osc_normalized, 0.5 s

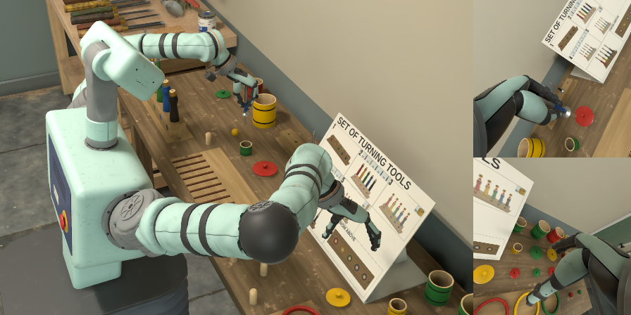R 464 -327 263, 0 1 -100, 78 -63 -1, 81, tips 13 -10 103, 18 89 104, 3 90 105. L 503 268 255, 0 0 -100, -93 36 0, 0, tips 11 -32 104, 21 -45 106, 5 -43 104. Base. Camera -136 -1094 1146, 33 74 -58, 91 -41 0

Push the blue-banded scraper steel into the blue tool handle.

[-0.003, 0.007, 0.003, -0.003, -0.001, 0.000, -1.00, 0.000, 0.000, 0.000, 0.000, 0.000, 0.000, 0.000, 0.000, 0.000, -0.003, 0.008, -0.001, 0.000, 0.000, 0.000, 1.00, 0.000, 0.000, 0.000, 0.000, 0.000, 0.000, 0.000, 0.000, 0.000, -0.218, 0.692, -0.004]
